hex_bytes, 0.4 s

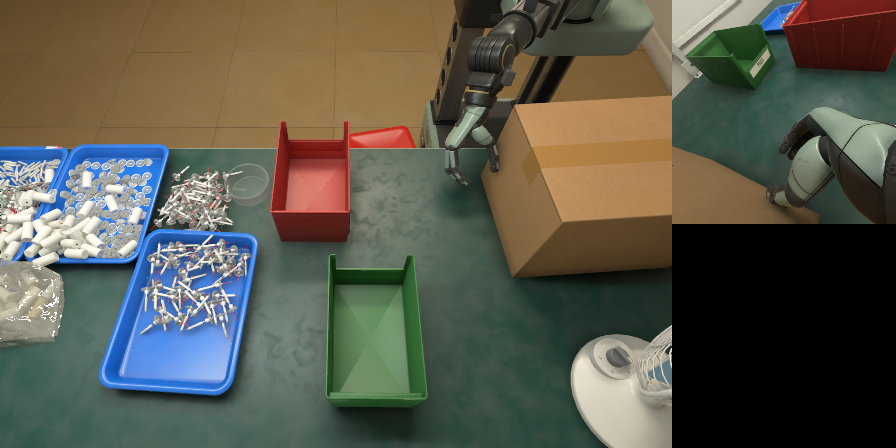R 294 681 527, 46 64 -61, -88 39 -26, 44, tips 15 17 124, 21 76 125, 4 76 125, -12 77 122. Camera 759, -1 86 51, 100 1 0

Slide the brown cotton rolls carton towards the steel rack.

75C6A682378183E870697800800800800800800800800800800800800
